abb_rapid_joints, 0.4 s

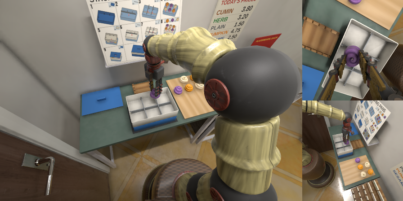R joints -18 2 24 92 -3 65 -114, 525 153 189, -4 -6 -100, -73 -68 7, 36. Torso joints 60. Base. Camera 48 191 770, 57 -2 -82, -3 -100 0
MoveAbsJ [-18.4,2.4,23.6,92.3,-2.6,64.7,-113.7], vmax, fine, tool0;
g_MoveTo 36.3;
Set_torso [59.9];
Set_base [0.0,0.0,0.0];

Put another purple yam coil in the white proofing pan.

MoveAbsJ [-29.7,5.3,23.0,89.4,-2.0,65.6,-116.7], vmax, fine, tool0;
g_MoveTo 34.3;
